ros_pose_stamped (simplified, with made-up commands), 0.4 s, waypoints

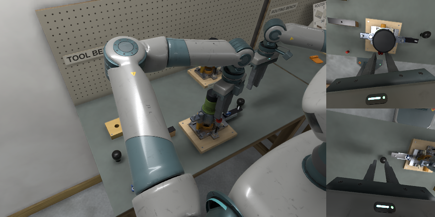R 497 -418 147, 0 0 -100, 0 100 0, 31. L 418 -160 169, 0 0 -100, 25 -97 0, 32. Base. Camera 38 309 761, 61 -34 -71, -49 -87 0
right_pose: {position: {x: 0.4971, y: -0.4184, z: 0.1467}, orientation: {x: -0.002, y: -1.000, z: -0.002, w: 0.002}}
right_gripper: {position: 0.0308}
left_pose: {position: {x: 0.4177, y: -0.1596, z: 0.1692}, orientation: {x: -0.992, y: -0.127, z: -0.001, w: 0.001}}
left_gripper: {position: 0.0325}
base: {forward: 0.0000, left: 0.0000, turn_left: 0.000}

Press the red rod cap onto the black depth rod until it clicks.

right_pose: {position: {x: 0.4968, y: -0.4181, z: 0.1468}, orientation: {x: -0.002, y: -1.000, z: -0.002, w: 0.002}}
left_pose: {position: {x: 0.3969, y: -0.0863, z: 0.1670}, orientation: {x: -0.992, y: -0.127, z: -0.001, w: 0.002}}
base: {forward: 0.0001, left: -0.0001, turn_left: 0.000}
